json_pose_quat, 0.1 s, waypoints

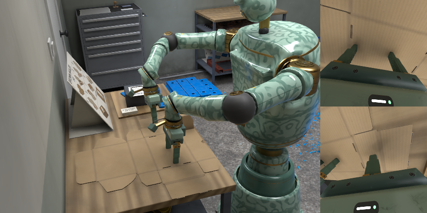R 513 -110 42, -1 22 -98, 0 -98 -22, 0. L 501 112 15, 8 0 -100, 0 -100 0, 90. Base. Camera 758 1082 736, -20 -87 -46, -97 25 -6
{"right": {"position": [0.513, -0.110, 0.042], "rotation": [0.109, -0.994, -0.003, 0.007], "gripper": 0.000}, "left": {"position": [0.501, 0.112, 0.015], "rotation": [0.000, 0.999, -0.002, 0.038], "gripper": 0.090}, "base": [0.000, 0.000, 0.000]}

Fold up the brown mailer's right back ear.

{"right": {"position": [0.562, -0.121, 0.036], "rotation": [0.052, -0.999, -0.003, 0.004]}, "left": {"position": [0.501, 0.113, 0.005], "rotation": [0.005, 0.999, -0.001, 0.033]}}
